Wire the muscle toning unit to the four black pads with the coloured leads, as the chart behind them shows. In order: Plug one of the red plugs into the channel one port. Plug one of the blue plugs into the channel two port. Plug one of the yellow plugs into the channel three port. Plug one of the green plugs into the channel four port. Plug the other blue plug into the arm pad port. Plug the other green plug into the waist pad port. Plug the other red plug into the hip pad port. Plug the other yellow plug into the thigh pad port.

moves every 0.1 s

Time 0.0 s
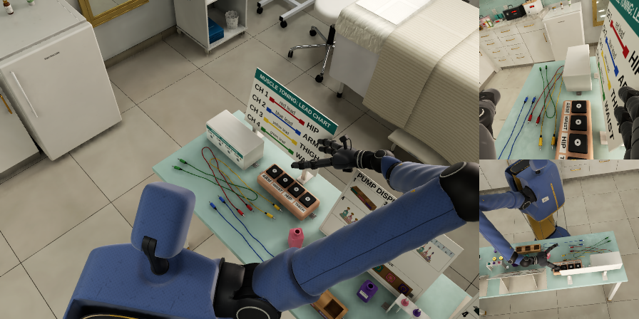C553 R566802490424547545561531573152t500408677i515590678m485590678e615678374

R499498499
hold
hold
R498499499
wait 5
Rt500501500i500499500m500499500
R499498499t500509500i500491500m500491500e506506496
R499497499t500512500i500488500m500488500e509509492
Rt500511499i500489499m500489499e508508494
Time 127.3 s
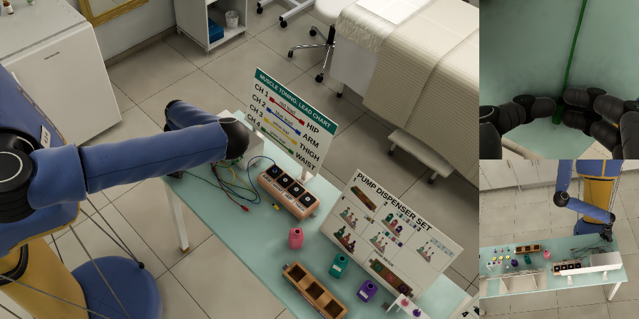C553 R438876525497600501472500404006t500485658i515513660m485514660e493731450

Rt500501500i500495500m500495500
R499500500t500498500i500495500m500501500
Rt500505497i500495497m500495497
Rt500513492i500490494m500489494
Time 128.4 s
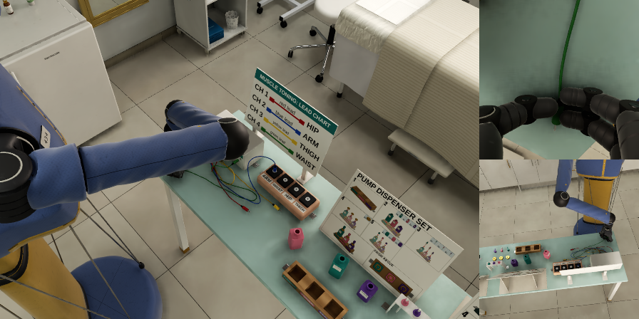C553 R438876525497600501472500404001t500487658i515510660m485512660e493731450

R498489500
R499483501501502499500t500516490i500488493m500486493
R501484501502507499500t500513493i500490495m500488495
R502488499503513499500m500488494
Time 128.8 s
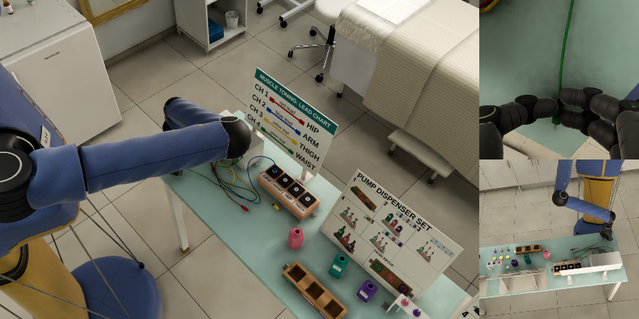C553 R438871525498600503468502405001t500487658i515510660m485512660e495729449

R505488498505519499500t500513492
R509487498507523499500t500515491i500488493m500487493
R514487497509526499500t500516489i500486492m500485492
R517488495510528500500t500518488i500485491m500484491e513505462
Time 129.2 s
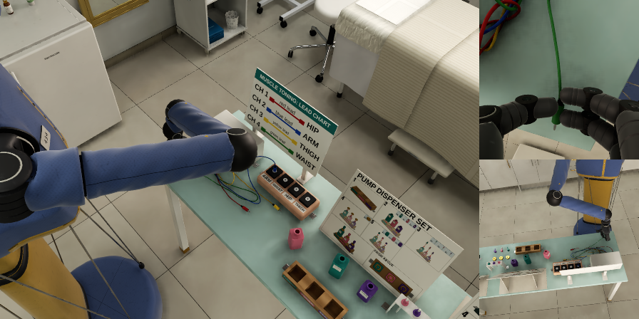C553 R442866524502599512439511421001t500487659i515510660m485512661e499730437

R519488495510529501500
R521488495511529502500
R522488495511529503500m500483491
R524489494512529504500
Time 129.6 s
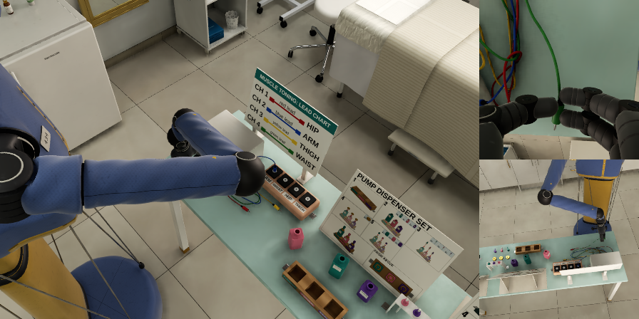C553 R452861522507596526411518457001t500487659i515510660m485512661e504734420

R525489495512528505500
R525490494513528506500e504512448
R525490495513527506500
R526490494514527507500
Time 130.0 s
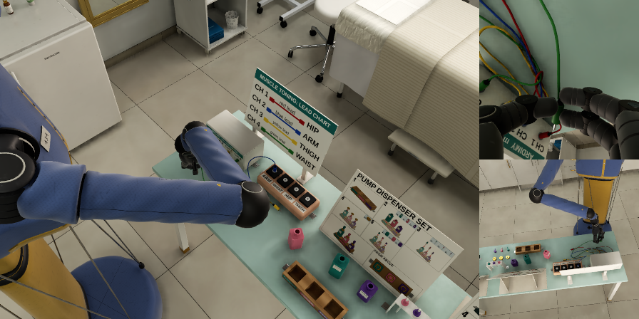C553 R463856520513592538401513501001t500487659i515510660m485511661e506739399

R526491494514526508500
R527490493515526509500
R527491494515525510500e492516448
R527492494515524511500e490515450
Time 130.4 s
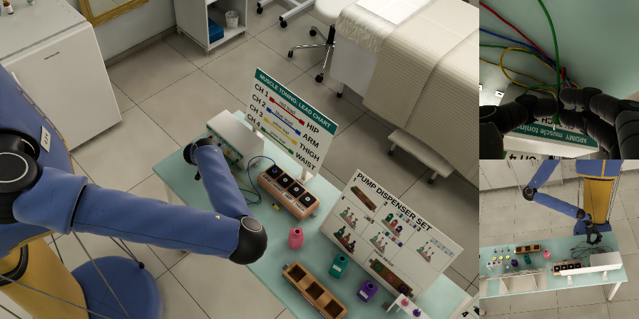C553 R475853518518585550408496540001t500487659i515510660m485511661e504746378

R527492495516524512500e488516452
R527492494517524513500
R527493494517522513500
R528492494517522514500
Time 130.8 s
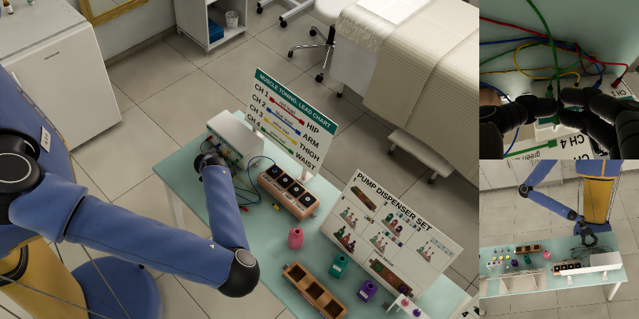C553 R488849516522576561431468565001t500487659i515510660m485511661e498753359

R528493494517521514500
R528494494517521515500e483515467
R527493495518520516500e483514471
R526493495518519516500e483514474
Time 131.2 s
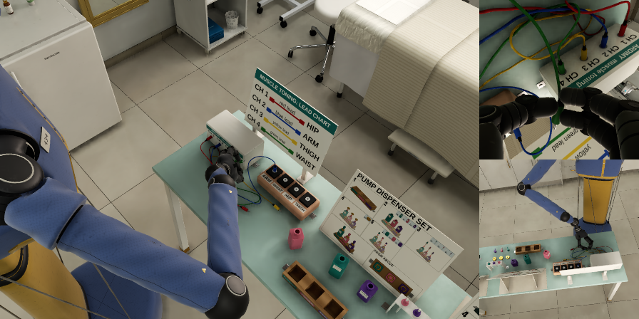C553 R500846514526566570465439571001t500487659i515509660m485511661e492759346

R528495494519518517500e482516476
R527495495519517518500e482517479
R527495494519517518500e483516482
R526495495519516519500
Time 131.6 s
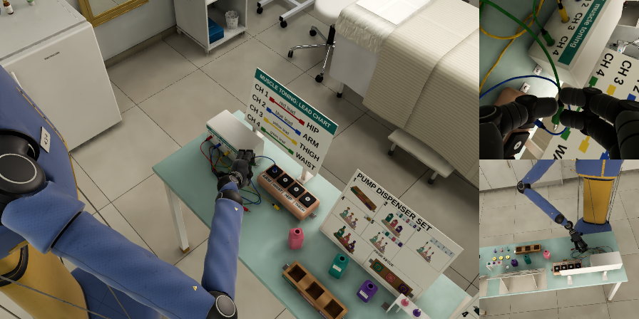C553 R513844511530554579503417556001t500487659i515509660m485511661e485765338

R526496495519515519500
R526496495519514520500
R526497494520513520500
R526497494520512521500e486516495
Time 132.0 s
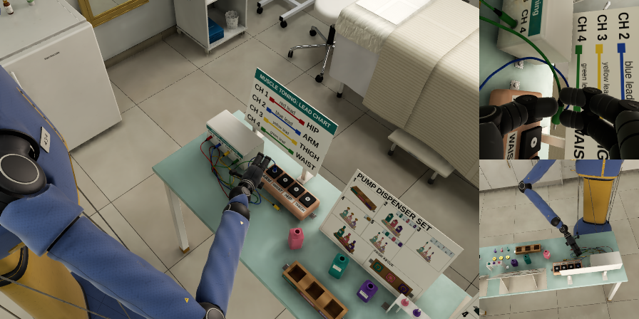C553 R525843509533541585539412527001t500487659i515509660m485511661e478772333

R524498495520511521500e487516498
R524497496520510521500
R523500496520509522500
R522500495520508523500
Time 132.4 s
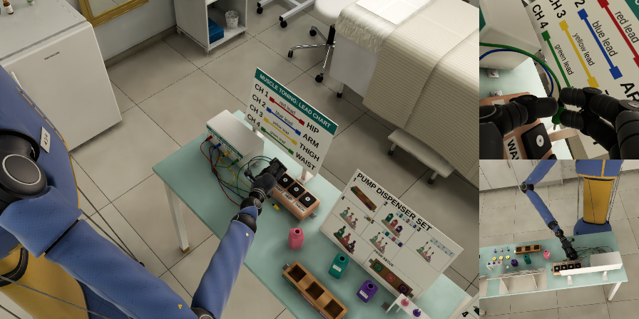C553 R536842507534527590568427495001t500487659i515509660m485511661e473780333

R520501496520507522500
R519503496520506522500e485523510
R517504497520505522500e486522512
R514505498519504521500
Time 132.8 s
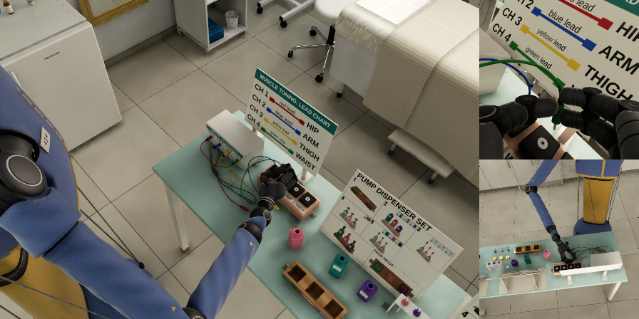C553 R545843505536512593587459472001t500487659i515509660m485511661e466789336

R508507499515503518500
R504507499512502513500
R502509499508501508500
R499511500505501505500
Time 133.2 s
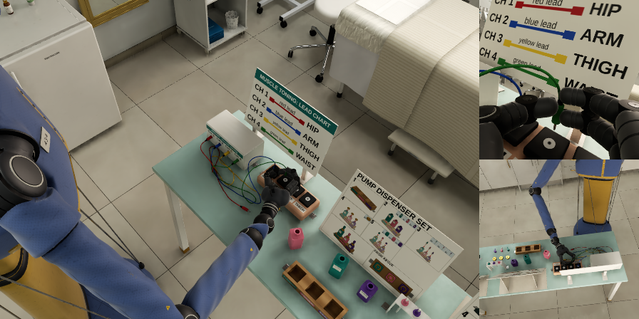C553 R548847505536503593592485464001t500487659i515509660m485511661e461796341

R499505501t500515490i500488493m500486492
R499501501t500514491i500489494m500487493
hold
hold
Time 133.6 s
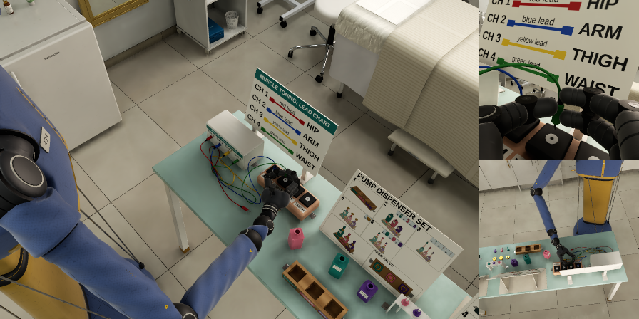C553 R548849505537502593592487463001t500487659i515510660m485511661e459798342

hold
hold
R498498501
hold
R499498501
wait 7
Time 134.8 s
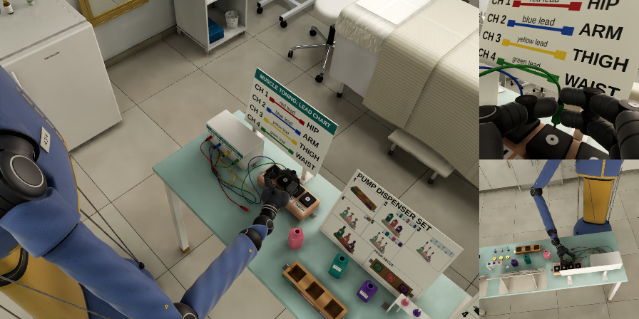C553 R548849505537502593592487463001t500487659i515510660m485511661e459798342

R499501501
R499503501499499499500
R498504500
R499504500
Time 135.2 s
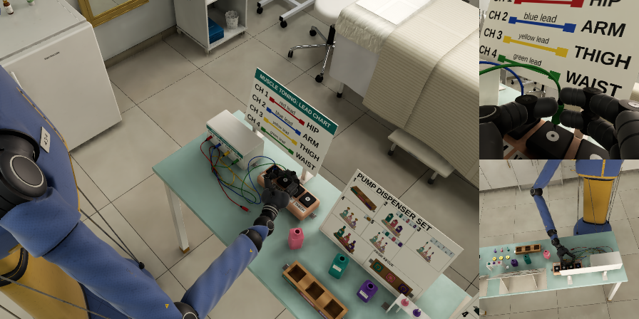C553 R548850505536502593592486464001t500487659i515510660m485511661e459798343

R498505501
R499504501
R499503500
R499503500
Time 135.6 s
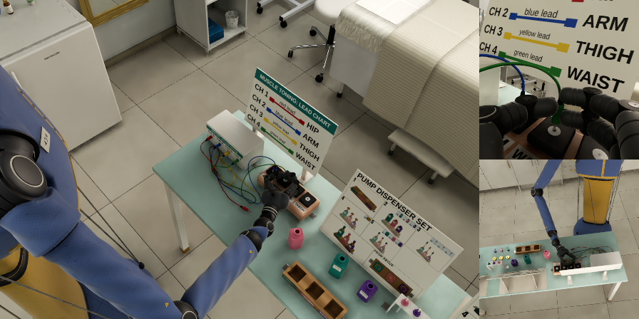C553 R548853505536502593592486464001t500487659i515510660m485511661e459799344

R499503500
R499503500
R498503500
R498503500t500516490i500488493m500486492
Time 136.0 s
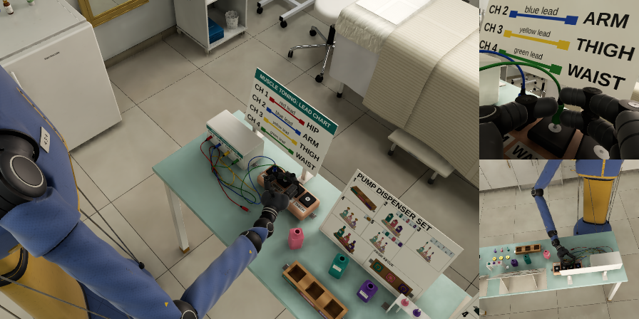C553 R548854505536502593592486464001t500487659i515510660m485512661e459800345

Rt500517489i500486492m500484491
Rt500519487i500485491m500483490
hold
hold
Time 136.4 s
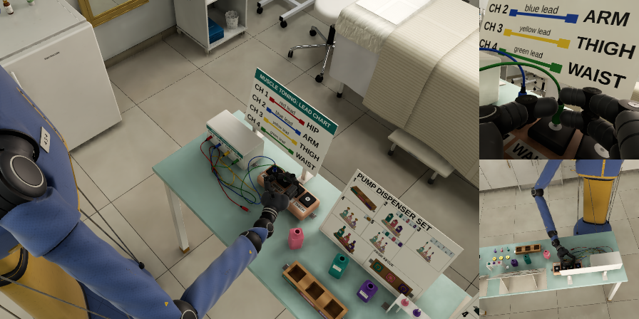C553 R548854505536502593592486464001t500487659i515509660m485512661e459800345

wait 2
R499499500
R499500500e504497501
R499501500e504497502
R499502500e501500502
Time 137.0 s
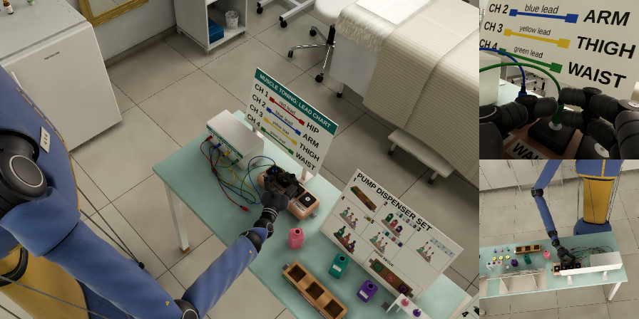C553 R548855505536502593592486464001t500487659i515509660m485512661e459799345

R499503500e499502503
R499504500
R499505500499500501500
R499506500
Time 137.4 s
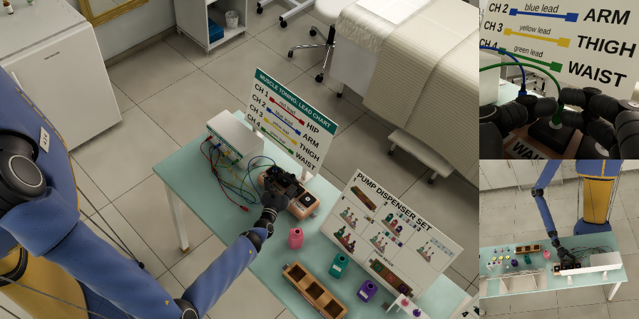C553 R548855505536502593592487464001t500487659i515509660m485512661e459799345

R499507500
hold
R499504500
hold
hold
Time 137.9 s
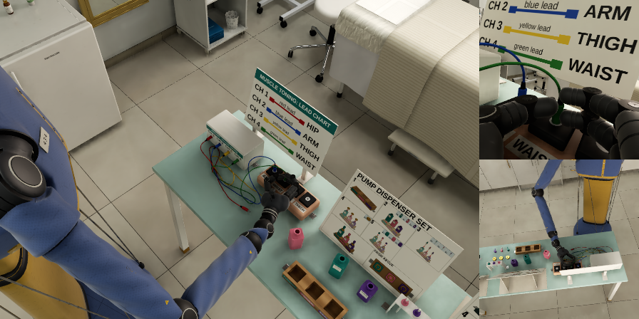C553 R548856505536503593593487464001t500487659i515509660m485512661e459800346

R498501500
R498499500
R498498500
R498497500500500499500
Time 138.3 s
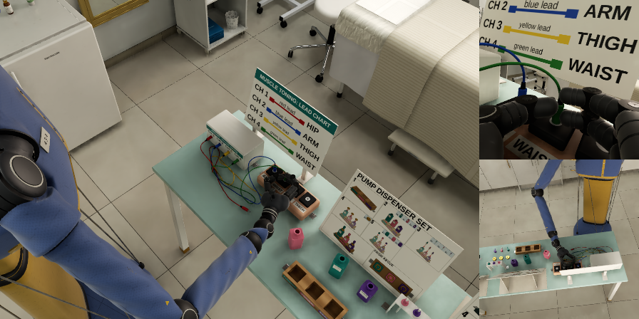C553 R548856505536503593593487464001t500487659i515509660m485512661e459800345

hold
Rt500518488i500486492m500484491
Rt500514491i500489494m500487493
Rt500516490i500488493m500485492
Rt500516489i500487492m500485491
Rt500511492i500493495m500491494
Rt500499497i500503498m500501497
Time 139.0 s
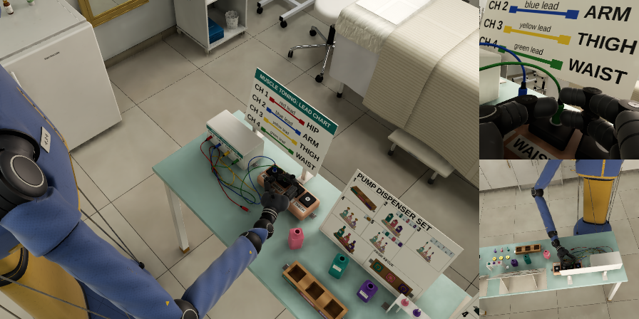C553 R548856505536503593592486464001t500487659i515510660m485512661e459800345

Rt500491500i500511500m500508499
Rt500490500i500511500m500509499
Ri500509501m500509501
R499499500t500497500i500504500m500504500
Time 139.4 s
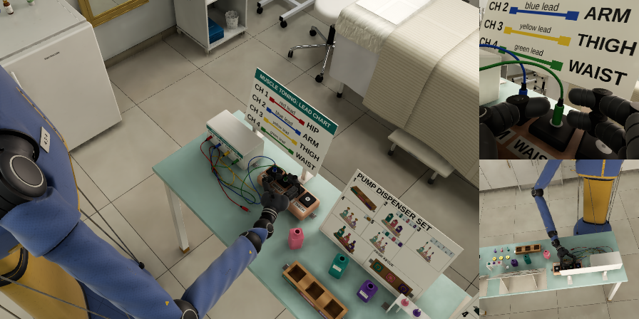C553 R548856505536503593592486464021t500477659i515521660m485521660e459800345

Ri500501500m500501500
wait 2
R498498499
R496495494
R494493488
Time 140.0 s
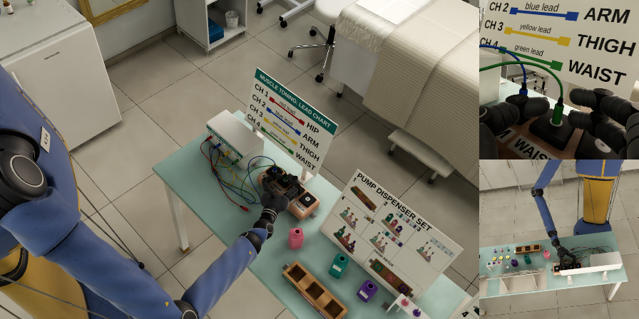C553 R548855504536503593592486464022t500477659i515521660m485522660e459799343

R492492484497498499500
R491491485494496497500
R490491486489493495500
R486493488484490493500
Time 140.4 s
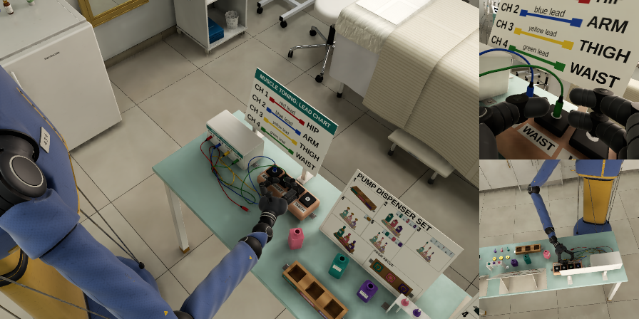C553 R544852497532510594593480471022t500477659i515521660m485521660e461792334

R483493488480487490500e530454477
R479496488478484489500
R477497489476482488500
R475499491476482487500
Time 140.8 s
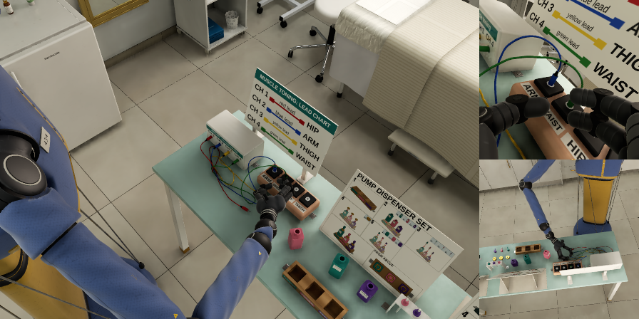C553 R536852492516535592591460499022t500477659i515521660m485521660e473774325

R474499492476482486500
R473501493476482486500
R473502494475482486500e527465511
R472503495475483486500e527468517
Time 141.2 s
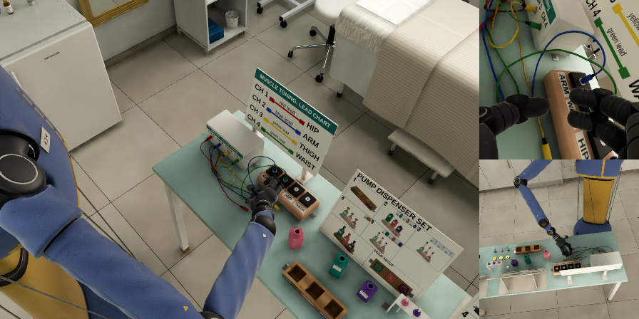C553 R524854488505562579577447536022t500477659i515521660m485521660e483759326

R471504496474484487500e527472523
R469506496473486488500e527477532
R470508496471487489500
R471510496470488491500
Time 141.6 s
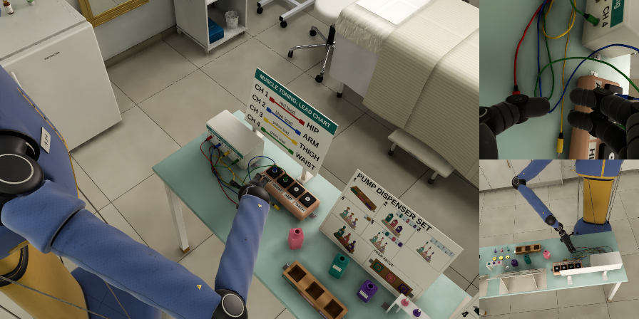C553 R512858484505585552556454569022t500477659i515521660m485521660e493749337

R473512498470490494500
R476514498470492497500
R484515498472494500500e521491579
R492515498476495502500
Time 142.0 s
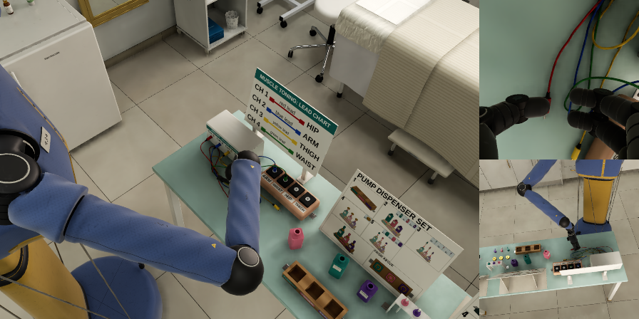C553 R503865482506598516544483588022t500477659i515521660m485521660e502746365

R499514498483497503500
R503512498489499503500
R503506498494499501500
R500501500
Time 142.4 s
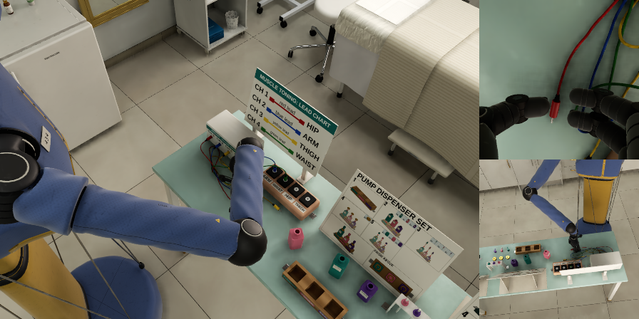C553 R504870480502600500541499591022t500477659i515521660m485521660e504746379

R498499501499500500500
hold
R499499501t500504500i500496500m500496500
R499501500t500503499i500498499m500498499
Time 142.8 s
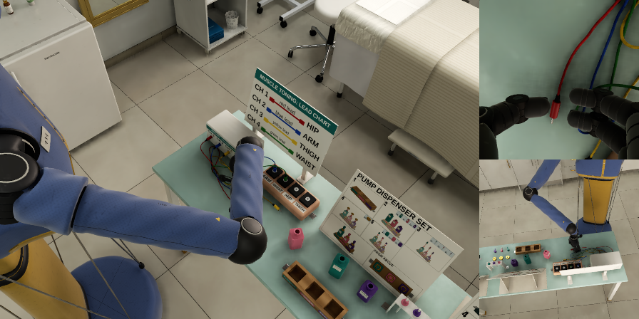C553 R504870480502600499541500591020t500478659i515521660m485521660e504746380

R498503499499501500500t500508496i500494497m500494497
R498504499499502500500t500501499i500499499m500499499
R498504500t500505498i500495499m500495499
R498504499500501500500t500499501i500500501m500500501
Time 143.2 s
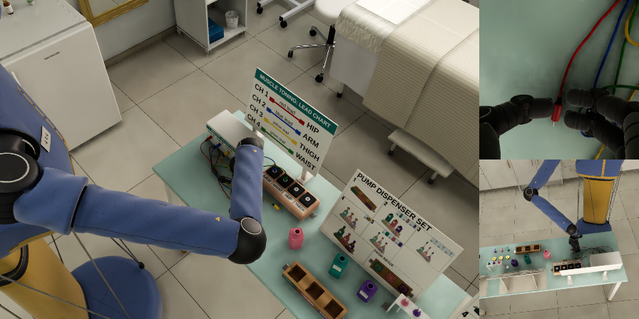C553 R503872480502600498543501590011t500483656i515516658m485517658e503747381

R499504499t500504499i500496499m500497499
R501503499t500497503i500502502m500502502
R501503499t500497502
R501503499t500497502
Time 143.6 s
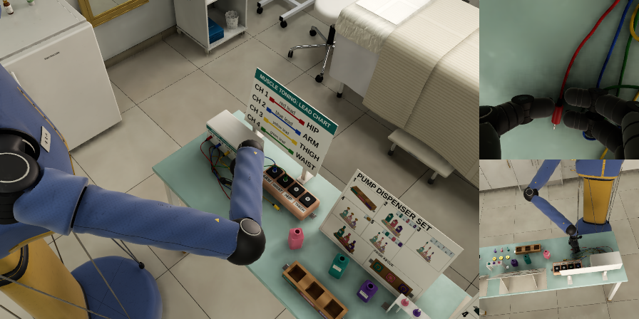C553 R504874479502600498543501590011t500483658i515516660m485516660e503748380

R502504499
R501503499
R500501499
hold
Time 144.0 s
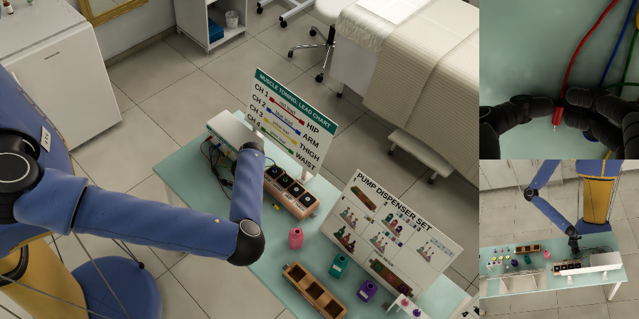C553 R505876478502600498543501590013t500482659i515517660m485517660e503749380

hold
hold
Rt500506500i500495500m500495500
R499499501500501499500
Rt500505500i500495500m500495500
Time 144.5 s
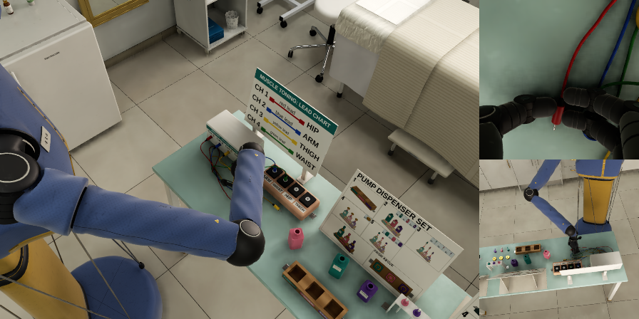C553 R505876479502600498544501590005t500486659i515514660m485514660e503749380

Rt500499500i500495500m500500499
Ri500494499m500500499
Rt500500499i500499499m500499499
Rt500508495i500496496m500493497
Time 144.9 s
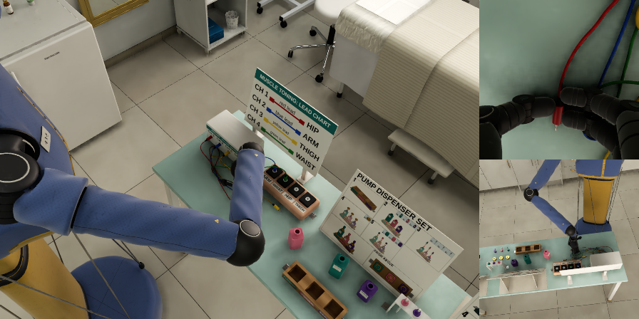C553 R505876479502600498544500590005t500484659i515511660m485514660e503749380

Rt500515491i500491494m500488494
R499499500t500518488i500486492m500485492
Rt500516490i500487493
Rt500516489i500487492
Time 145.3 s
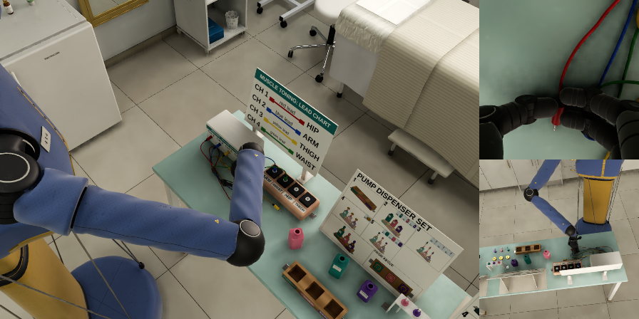C553 R505876478502600498544500590001t500487658i515510659m485512659e503749380

Rt500517489m500485492
Ri500487493
hold
hold
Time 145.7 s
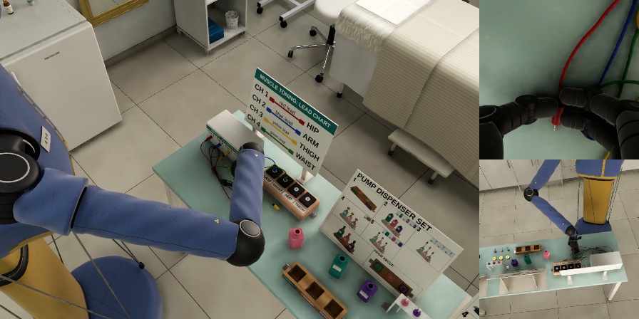C553 R505876478503600498544500590001t500488658i515510659m485512660e503749380

hold
hold
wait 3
R498490500
R499482500
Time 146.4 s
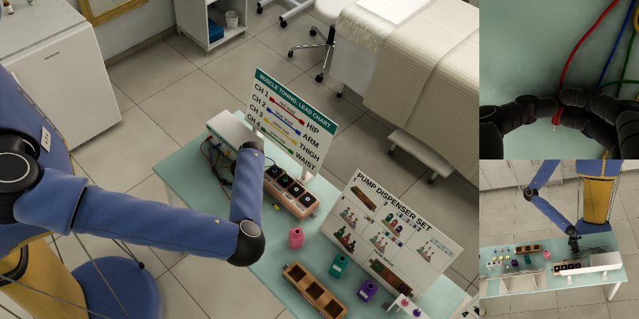C553 R505874478503600498544500590001t500488658i515510659m485512660e503749380

R500479501503503498500
R502481501506507497500
R506480501510511495500
R511478502514515494500
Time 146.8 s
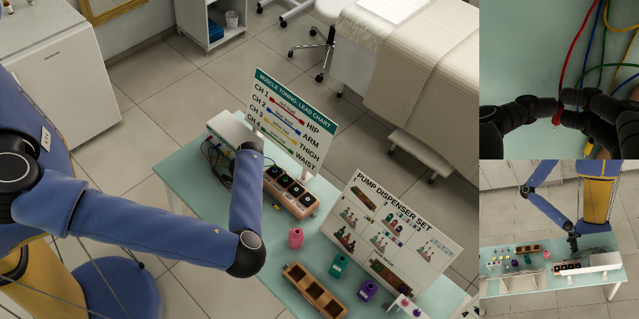C553 R508865479509599509555488583001t500488658i515510659m485512660e503746371

R517477503518517493500e491500450
R521477505520518493500e488502447
R524478506522519494500e484506447
R526480507524519495500e480510447
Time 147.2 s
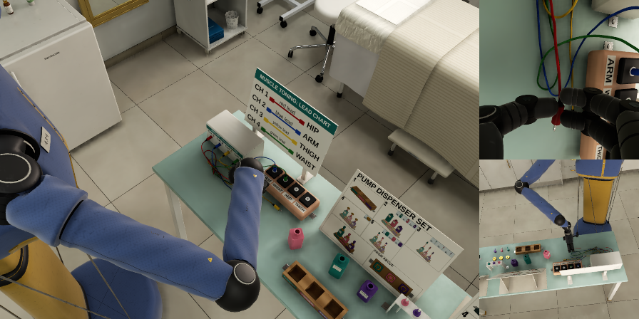C553 R517856482523592532572462558001t500488658i515510659m485512660e499747351

R528481507525518496500
R528482507526518497500
R529483507527517498500
R529485507527515499500
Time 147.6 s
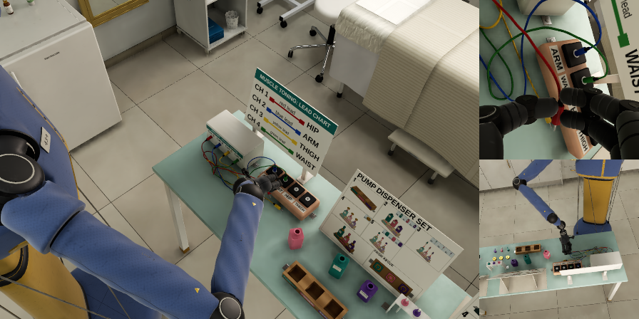C553 R530849486536576555582447521001t500487658i515510659m485512660e490753334

R530487506528514500500e476519473
R529488507529513501500e478521480
R530489507529512502500e478526487
R528492508530511503500e478531495
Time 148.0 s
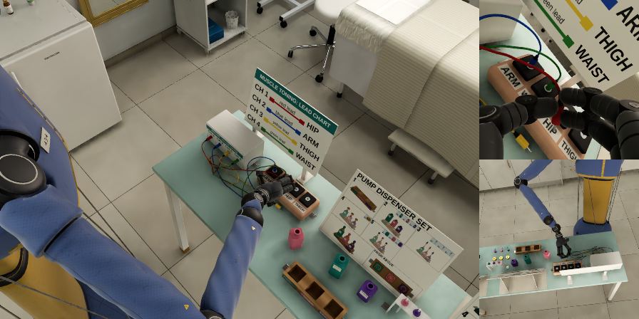C553 R544844490545552572585450484001t500487658i515510659m485512660e482761326

R528494507531510503500e479533501
R526497507530508503500
R524500506529506504500
R521504505528505504500
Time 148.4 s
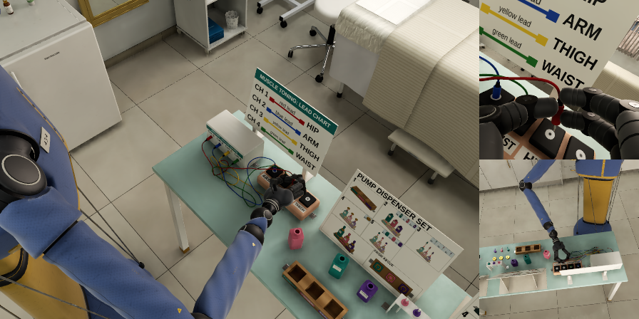C553 R555843493550524583585470457001t500487658i515510659m485512660e474775328

R515508504525504504500e482538523
R508511503520502503500
R504513502513501502500
R500514501507501501500
